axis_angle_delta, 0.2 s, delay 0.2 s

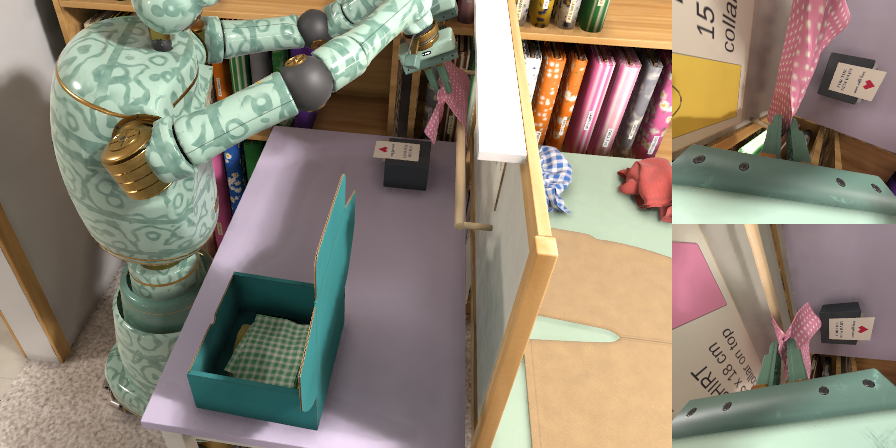R 666 42 322, 43 4 -90, -89 18 -41, 10. L 703 232 319, 39 -14 -91, -89 18 -41, 9. Base. Camera 395 -1086 944, 3 75 -66, 100 -4 0

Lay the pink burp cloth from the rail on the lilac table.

right position: -2.5 0.0 0.9; rotation: 0.02 0.83 -0.56 0.9; gripper: 0.5
left position: -2.5 0.1 1.0; rotation: -0.21 0.98 0.05 0.7; gripper: 0.5
base: 0.0 0.0 0.0
